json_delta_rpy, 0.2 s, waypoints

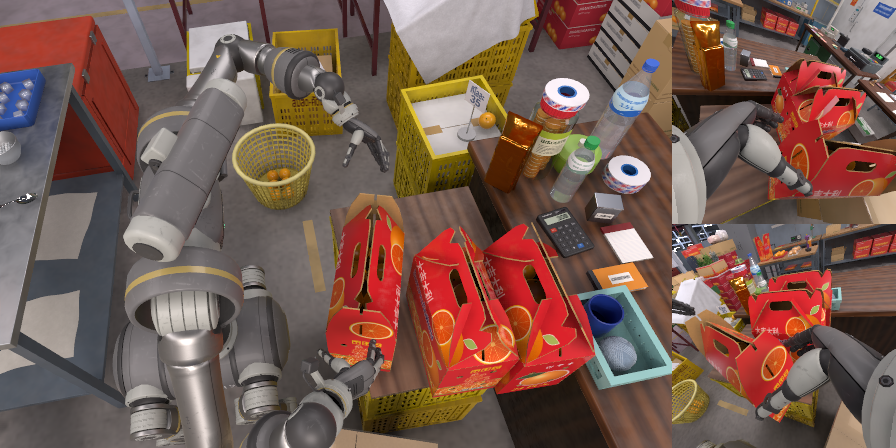R 415 -293 1060, -9 78 -62, 99 -1 -15, 81, tips 13 -10 103, 18 89 104, 3 90 105, -11 90 102, -24 88 86. L 544 131 1070, -23 -82 -53, -96 9 27, 81, tips 13 10 103, 18 -89 104, 3 -90 105, -11 -90 102, -24 -88 86. Camera 369 -574 1896, 8 56 -83, 98 -18 -3

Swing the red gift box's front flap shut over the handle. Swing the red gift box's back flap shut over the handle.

{"right": {"position": {"x": -22.8, "y": 7.5, "z": -51.2}, "rotation": {"roll": 2.5, "pitch": 3.3, "yaw": 11.1}}, "left": {"position": {"x": 2.9, "y": 1.6, "z": -56.9}, "rotation": {"roll": -0.9, "pitch": 3.3, "yaw": -9.6}}}
